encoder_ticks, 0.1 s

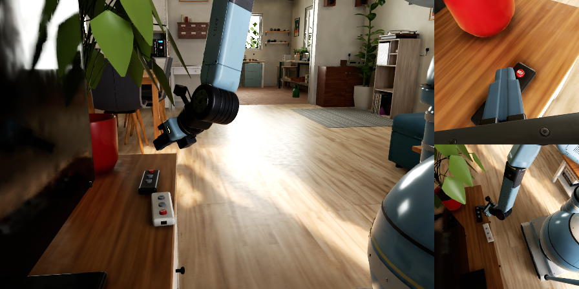R joints -75 59 14 112 -133 58 -18, 327 699 115, 60 60 -53, 70 -71 0, 0. Camera -572 636 337, 97 -9 -24, -10 -100 0
1189,2716,2203,3321,529,2710,1843,0

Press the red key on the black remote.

1214,2761,2186,3263,488,2685,1844,1
